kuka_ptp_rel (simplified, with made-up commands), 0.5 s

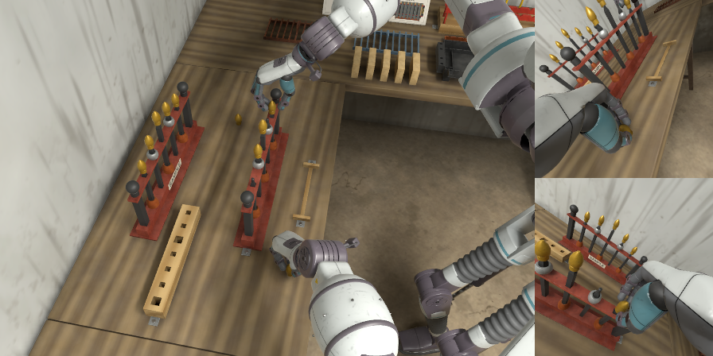R joints 75 97 -58 131 53 -62 67, 554 -490 213, 1 -1 -100, 94 -34 2, 23, tips 21 37 152, 34 80 154, 9 80 154. L joints 101 37 -101 117 49 -45 34, 574 -64 36, 0 0 -100, -50 86 0, 12, tips 22 -41 153, 33 -73 154, 8 -74 155. Torso joints 452. Camera 724 554 1172, -9 -63 -77, -99 15 0

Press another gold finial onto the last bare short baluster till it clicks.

R: PTP_REL {A1 1.54, A2 1.03, A3 2.11, A4 -0.72, A5 4.68, A6 -0.25, A7 -4.62}
R: GRIP(24.7)
R: SET_thumb({thumb_x 1.0, thumb_y -0.8, thumb_z 0.9})
R: SET_middle({middle_x 0.0, middle_y 1.9, middle_z -0.1})
L: PTP_REL {A1 3.58, A2 -1.64, A3 0.99, A4 1.31, A5 3.27, A6 -2.51, A7 1.44}
L: GRIP(0.0)
L: SET_thumb({thumb_x -0.1, thumb_y -4.0, thumb_z -0.7})
L: SET_index({index_x -0.2, index_y 1.6, index_z -1.0})
L: SET_middle({middle_x 0.4, middle_y 1.8, middle_z -0.8})
